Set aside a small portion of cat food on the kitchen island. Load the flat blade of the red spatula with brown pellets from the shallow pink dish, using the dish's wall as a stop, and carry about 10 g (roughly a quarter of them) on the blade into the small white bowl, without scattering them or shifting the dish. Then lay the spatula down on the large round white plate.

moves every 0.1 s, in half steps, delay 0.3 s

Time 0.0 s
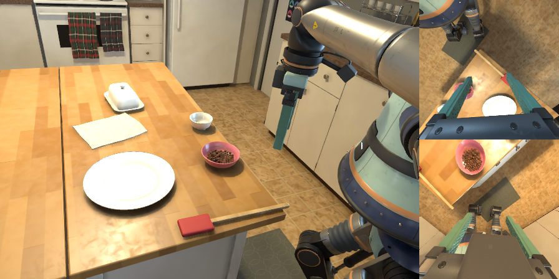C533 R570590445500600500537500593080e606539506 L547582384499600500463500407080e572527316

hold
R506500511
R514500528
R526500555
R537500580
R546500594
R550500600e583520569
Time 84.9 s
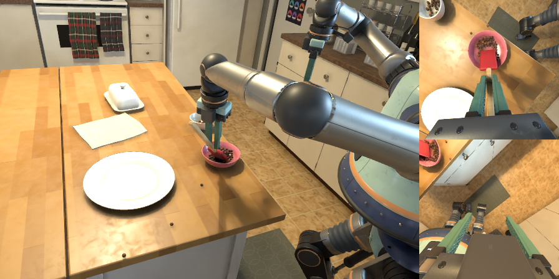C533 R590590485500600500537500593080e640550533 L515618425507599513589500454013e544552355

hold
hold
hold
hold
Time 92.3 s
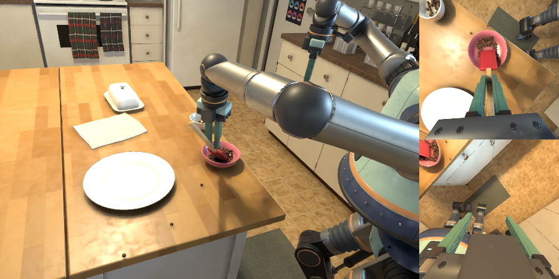C533 R590590485500600500537500593080e640550533 L515618425507599513589500454013e544552355

L497474492
L492466483
L486468477
L482478470
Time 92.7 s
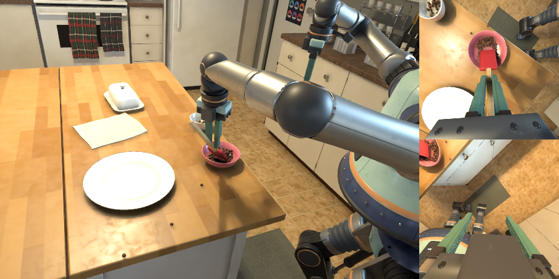C533 R590590485500600500537500593080e640550533 L515617425507599513589500454013e544551355

L483490469497500501500
L488504477495502502500
L495516491495500502500
L501528503503500499500
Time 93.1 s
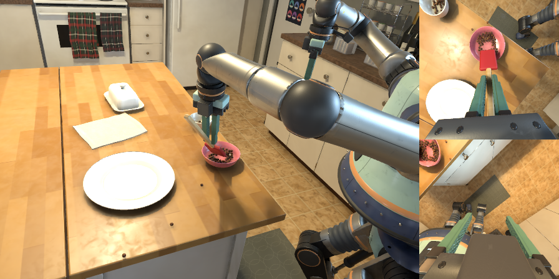C533 R590590485500600500537500593080e640550533 L512611420507599513589500454013e545549352

L504532506513500495500
L507530510514500493500
L508524517511500494500
L509514519506500496500
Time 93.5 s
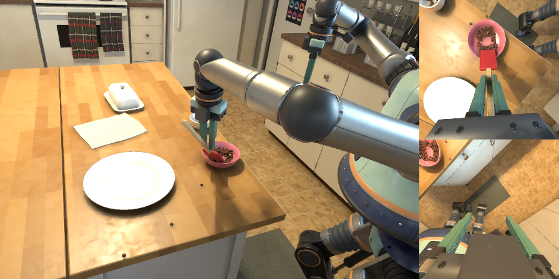C533 R590590486500600500537500593080e640550533 L511615418507599513589500454013e544550350

L510510517505500498500
L509508515505500498500
L508504512503500497500
L506496511495500502500
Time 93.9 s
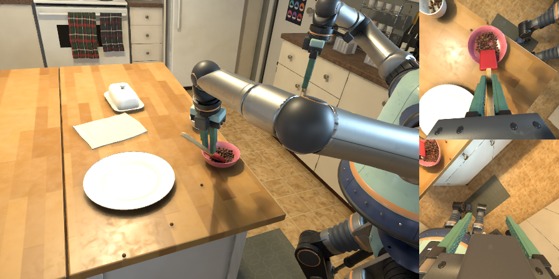C533 R590590485500600500537500593080e640550533 L512619421511597520589500454013e543555349

L504486511483500508500
L506478511474500515500
L507474514469500517500
L508472517466500518500
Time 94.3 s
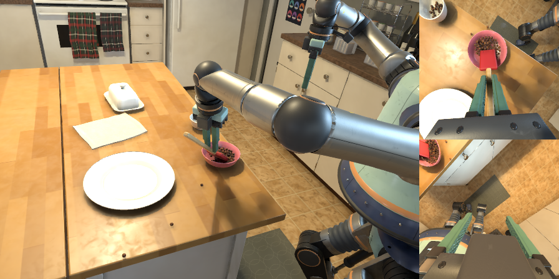C533 R590590485500600500537500593080e640550533 L514619424510598519589500454013e543555350

L509472519466500518500e521462581
L512476523466500518500
L513478525466500518500
L513480525466500518500
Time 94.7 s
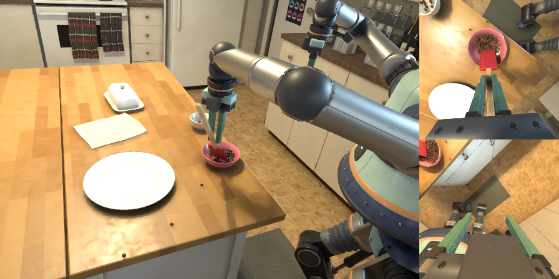C533 R590590485501600500537500593080e640550533 L516613428496600493589500454013e547546367

L513482525466500518500
L512488523471502516500
L509494519477502512500
L505496509
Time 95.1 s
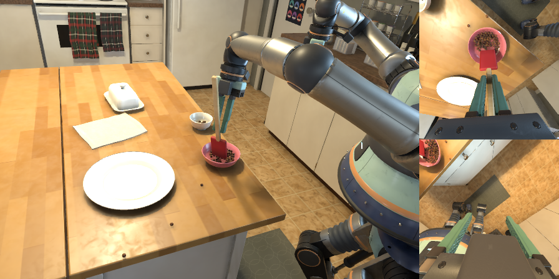C533 R590590485501600500537500593080e640550533 L518609432485594471589500454013e551543381

hold
L500500500500500500500
hold
hold
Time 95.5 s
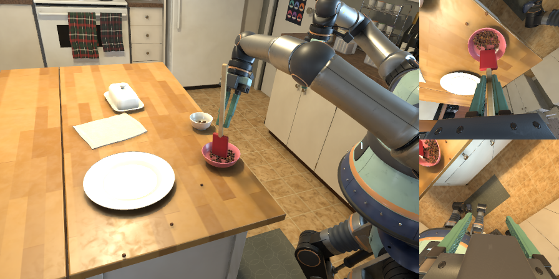C533 R590590486500600500537500593080e640550533 L520608436478588458589500454013e557545394

L496502494506500496500
L494506489514500493500
L493510486520500489500
L491512485523500486500
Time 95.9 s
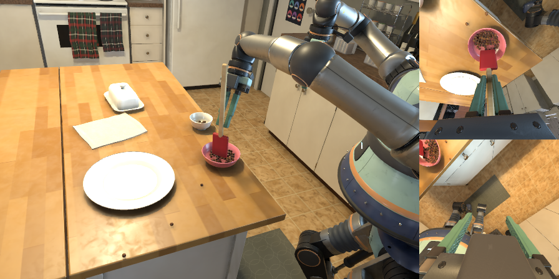C533 R590590486500600500537500593080e640550533 L520608435479589460589500453013e557545393

L492514483525498487500
L493516486522498490500
L497516492
L502512501497500501500
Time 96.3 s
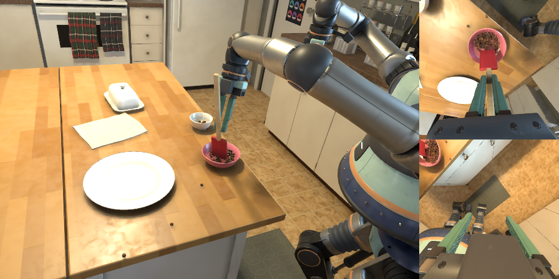C533 R590590485500600500537500593080e640550533 L518611432487596475589500454013e551544381

L505504509486502507500
L507498514477502512500
L510496522472500514500
L513496525471500516500
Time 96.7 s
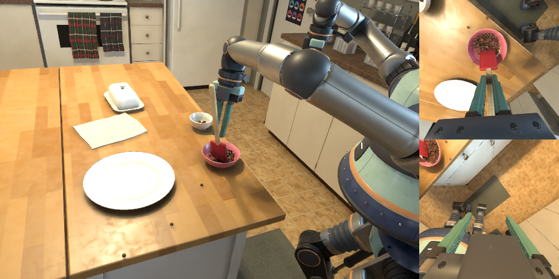C533 R590590485500600500537500593080e640550533 L518613432488597478589500454013e550545378

L512496523475500513500
L510498517480500511500
L505500509
L501500503497500503500
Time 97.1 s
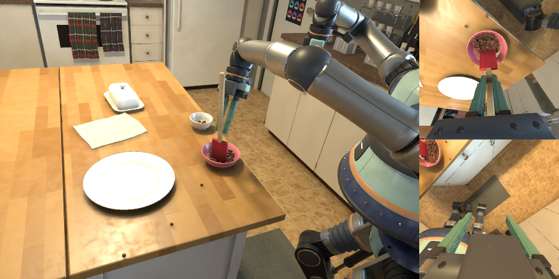C533 R590590485500600500537500593080e640550533 L521612437478588457589499454013e557548396

hold
hold
hold
hold
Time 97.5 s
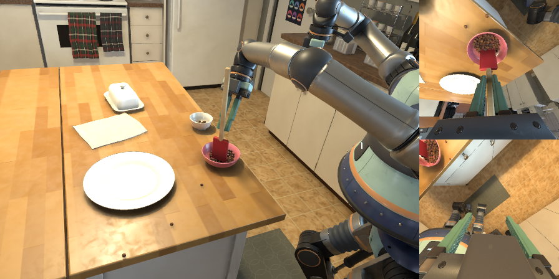C533 R590590485500600500537500593080e640550533 L521612438476585453589500454013e559550400

hold
hold
hold
hold
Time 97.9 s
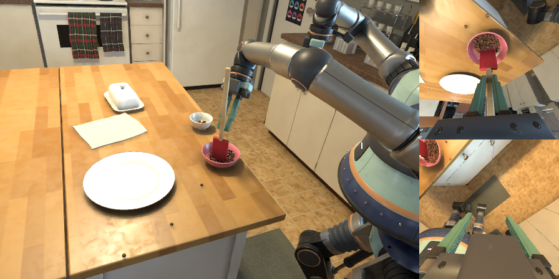C533 R590590485500600500537500593080e640550533 L521612438476585453589500454013e559550400

hold
hold
hold
hold
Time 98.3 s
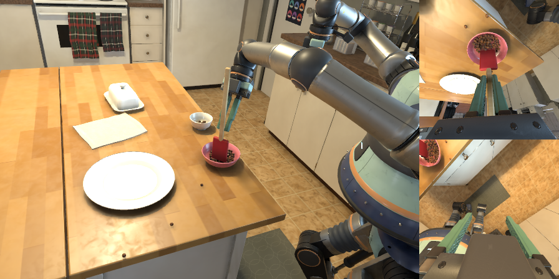C533 R590590485500600500537500593080e640550533 L521612438476585453589500454013e559550400

hold
hold
hold
hold
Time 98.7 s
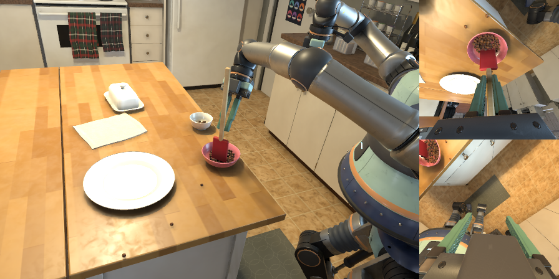C533 R590590485500600500537500593080e640550533 L521612438476585453589500454013e559550400

hold
hold
hold
hold
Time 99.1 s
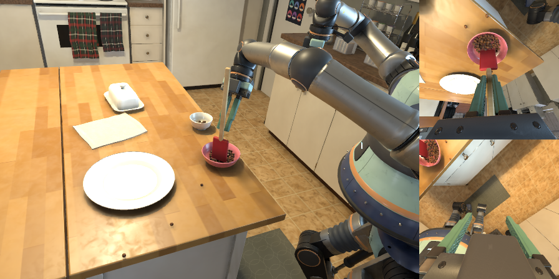C533 R590590485500600500537500593080e640550533 L521612438476585453589500454013e559550400

hold
hold
hold
hold
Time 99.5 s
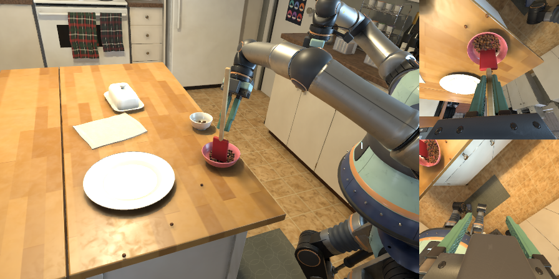C533 R590590485500600500537500593080e640550533 L521612438476585453589500454013e559550400

hold
hold
hold
hold
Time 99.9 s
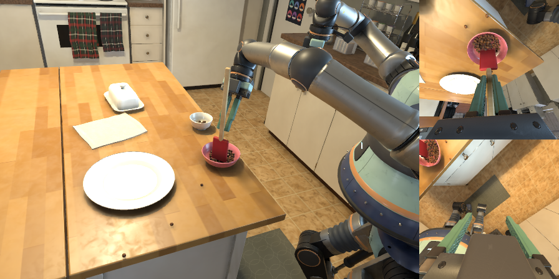C533 R590590485500600500537500593080e640550533 L521612438476585453589500454013e559550400

hold
hold
hold
hold
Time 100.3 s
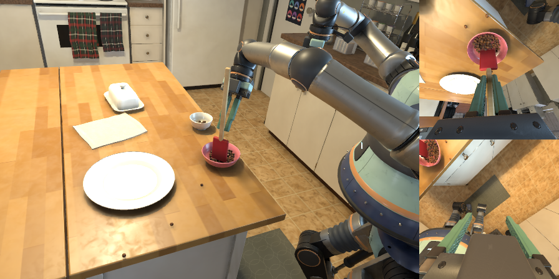C533 R590590485500600500537500593080e640550533 L521612438476585453589500454013e559550400

hold
hold
hold
hold
hold
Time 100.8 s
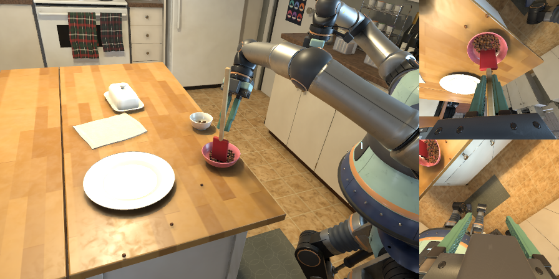C533 R590590485500600500537500593080e640550533 L521612438476585453589500454013e559550400

hold
hold
hold
hold
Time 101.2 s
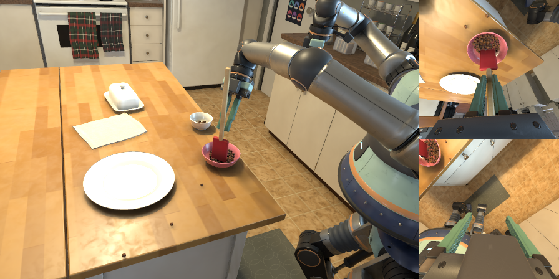C533 R590590485500600500537500593080e640550533 L521612438476585453589500454013e559550400

hold
hold
hold
hold
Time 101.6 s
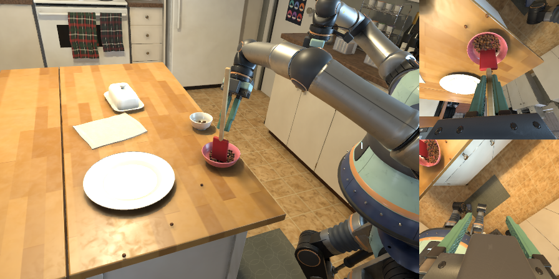C533 R590590485500600500537500593080e640550533 L521612438476585453589500454013e559550400

hold
hold
hold
hold
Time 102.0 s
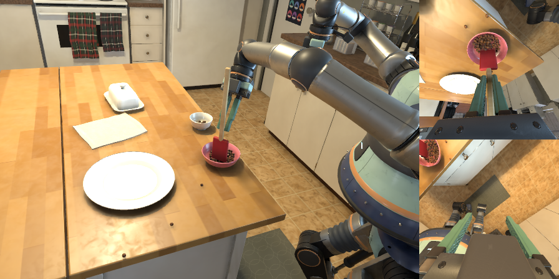C533 R590590485500600500537500593080e640550533 L521612438476585453589500454013e559550400

hold
hold
hold
hold
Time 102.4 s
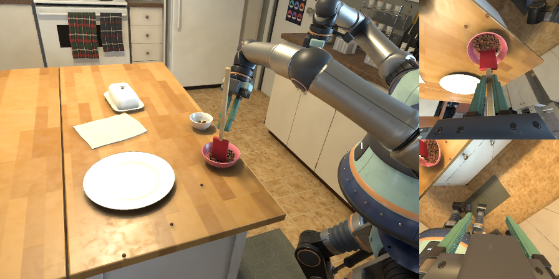C533 R590590485500600500537500593080e640550533 L521612438476585453589500454013e559550400

hold
hold
hold
hold
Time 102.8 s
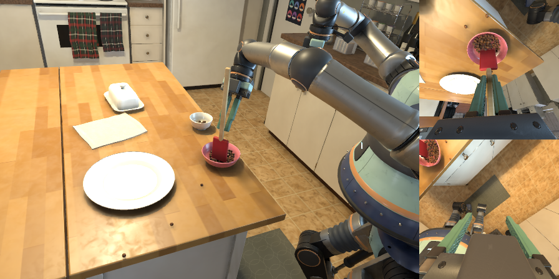C533 R590590485500600500537500593080e640550533 L521612438476585453589500454013e559550400

hold
hold
hold
hold
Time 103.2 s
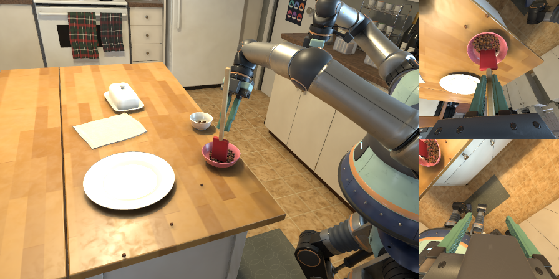C533 R590590485500600500537500593080e640550533 L521612438476585453589500454013e559550400

hold
hold
hold
hold
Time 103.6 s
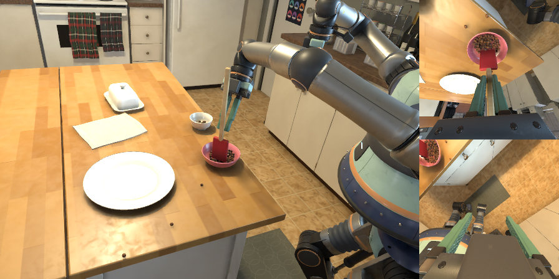C533 R590590485500600500537500593080e640550533 L521612438476585453589500454013e559550400

hold
hold
hold
hold
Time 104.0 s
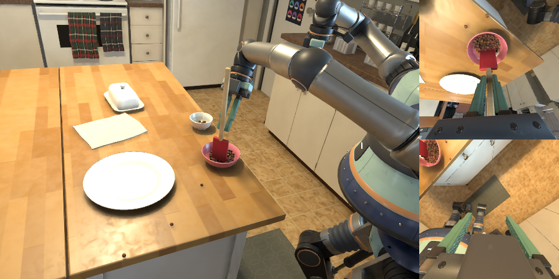C533 R590590485500600500537500593080e640550533 L521612438476585453589500454013e559550400

hold
hold
hold
hold
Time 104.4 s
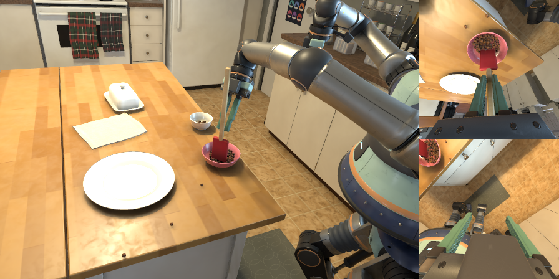C533 R590590485500600500537500593080e640550533 L521612438476585453589500454013e559550400

L501502503
L504502506
L506500511
L509500515
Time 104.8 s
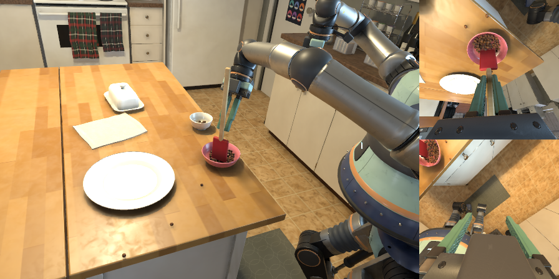C533 R590590485500600500537500593080e640550533 L521612438476585453589500454013e559550400

L510502517
L508500517503500499500
L504500511509500495500
L499500502515500491500
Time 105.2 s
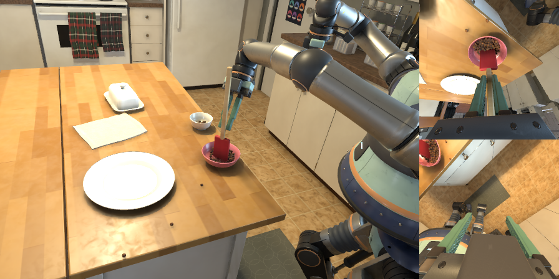C533 R590590485500600500537500593080e640550533 L523612440476585453589500454013e560551402

L494504489523500488500
L491504481531500485500
L489506475534500482500e456478411
L489508475535500480500e462486411
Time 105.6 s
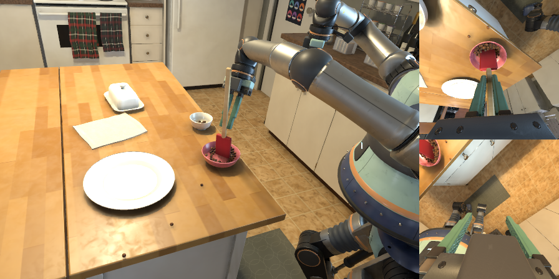C533 R590590485500600500537500593080e640550533 L523612442479589459589500454013e560550401

L487510475535500480500
L485514474535500480500
L487518475534498482500
L486518477536498483500
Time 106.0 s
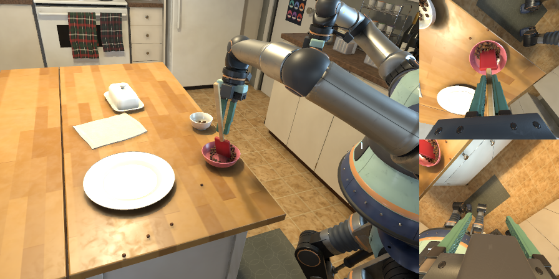C533 R590590485500600500537500593080e640550533 L520614436493599487588500453013e549546378

L488520477534500482500
L490522478534500482500
L491524481534500482500
L492524483535500480500
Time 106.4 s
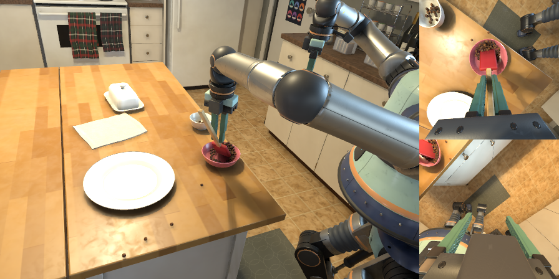C533 R590590485500600500537500593080e640550533 L517618431507599513589500454013e544552359

L491524485535500480500
L492524488534500482500
L495524491533500484500
L497524492531500485500
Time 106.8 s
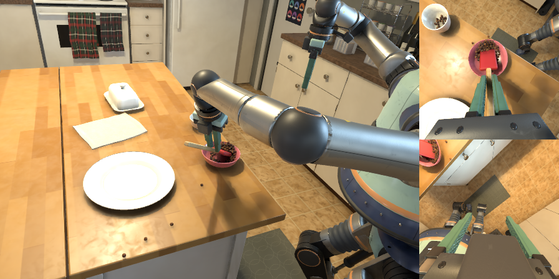C533 R590590485500600500537500593080e640550533 L516623427518592535588500453013e543559348

L496518494525498487500
L498514495523498488500
L498506495520500489500
L498502495520500489500
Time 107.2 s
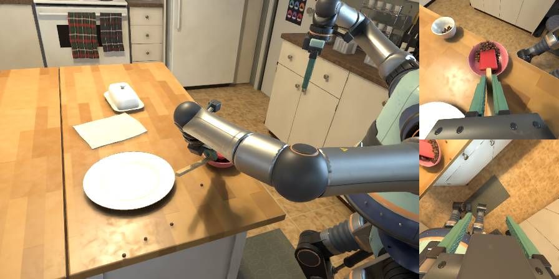C533 R590590485500600500537500593080e640550533 L515628425529579554588500453013e543570339

L496500494525500487500
L495502491528500486500
L497502492523500488500
L498500495517500490500
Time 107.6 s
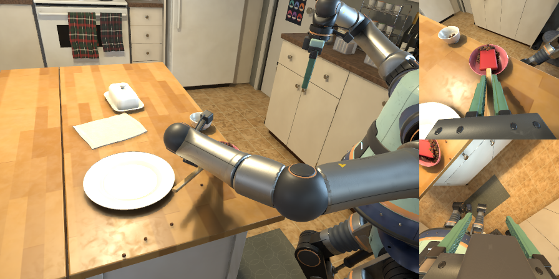C533 R590590485500600500537500593080e640550533 L514629424535566566589500454013e544577336

hold
hold
hold
hold
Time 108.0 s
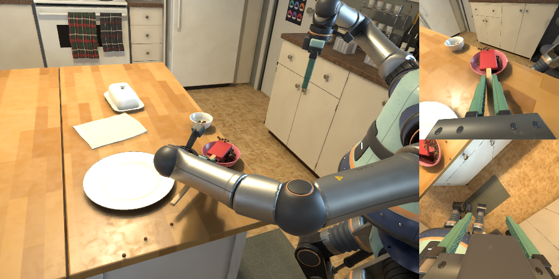C533 R590590485500600500537500593080e640550533 L513629423540552576589500454013e546584335

hold
hold
hold
hold
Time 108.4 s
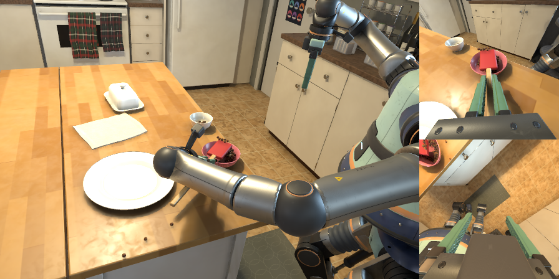C533 R590590485500600500537500593080e640550533 L513629423540552576589500454013e546585335

L500498500
L500494500503500499500
L497488501503498499500
L496486505503496499500e499488497
L494486515500492500500e499488497
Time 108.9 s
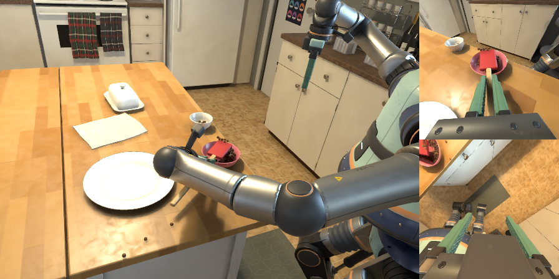C533 R590590485500600500537500593080e640550533 L513629423540552576589500454013e546585335

L492488527500488500500e497492501
L490492542500484500500
L489494554500480500500
L489498561500478500500
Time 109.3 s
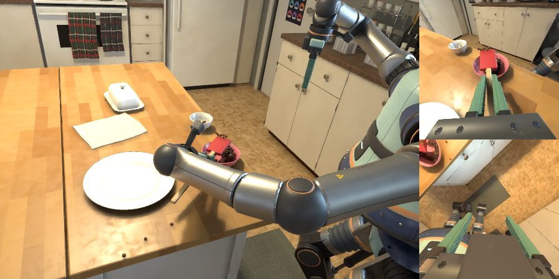C533 R590590485500600500537500593080e640550533 L512626424538550578590500456013e545583335

L489500565500476500500
L489500565500476500500
L490498563500476500500
L490498563499476502500
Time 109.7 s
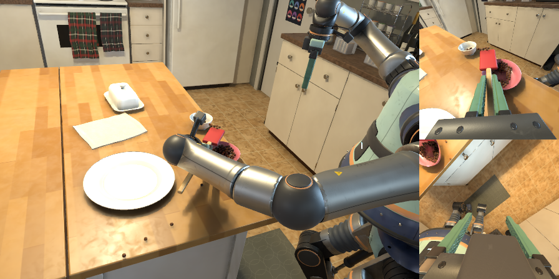C533 R590590485500600500537500593080e640550533 L510625435527550582595500469013e545582337

L492498564499478502500
L491500560498480499500
L493500551498482499500
L493498536500488500500
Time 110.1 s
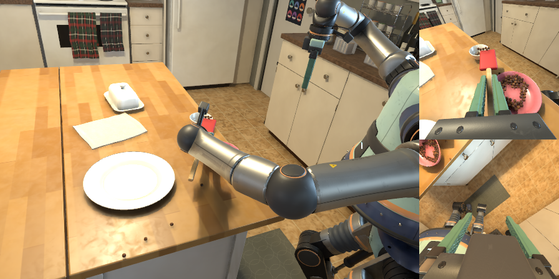C533 R590590485500600500537500593080e640550533 L508625451510551586599500488013e543581344

L497500521500492500500
L498498510
hold
L500500500
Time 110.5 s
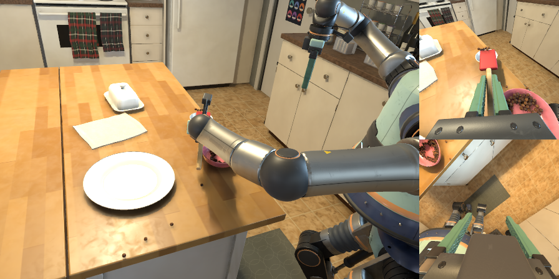C533 R590590485500600500537500593080e640550533 L506625461501551586600500499013e542579349

hold
hold
L500498500496500500500
L500496500488500501500
L501494503482502501500
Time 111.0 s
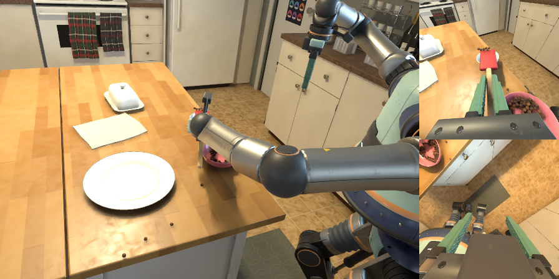C533 R590590485500600500537500593080e640550533 L506625461499551586600500501013e542578350

L501494503477502498500
L500492504474500500500
L500490504473500501500e504444541
L499486506471500501500e508444552
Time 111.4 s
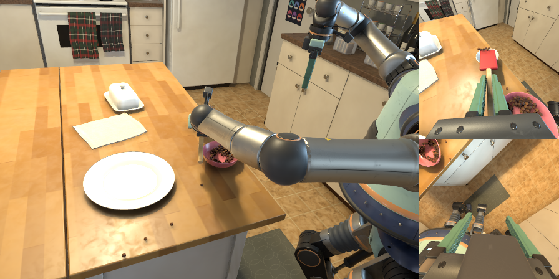C533 R590590485500600500537500593080e640550533 L507624462500559580600500500013e541574352

L499482508470500500500
L500480509468500499500
L500478511470500500500
L500482511474500500500
